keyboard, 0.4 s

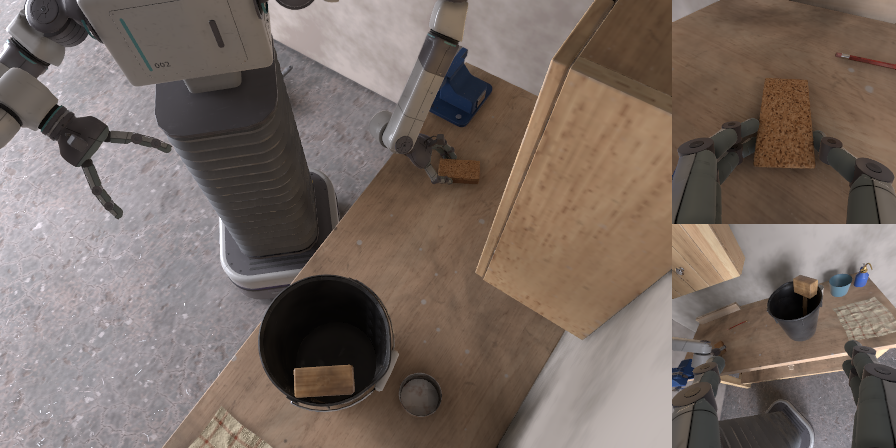R -451 876 518, 68 64 -36, -61 23 -76, 126, tips 0 -75 146, 12 74 147, -12 74 147. L 172 1355 785, 69 72 -10, -14 0 -99, 54, tips 0 37 145, 12 -34 146, -12 -34 146. Camera 1381, -9 90 42, 100 10 0

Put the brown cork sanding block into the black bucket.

L> a17 r60 s21 e3 x15
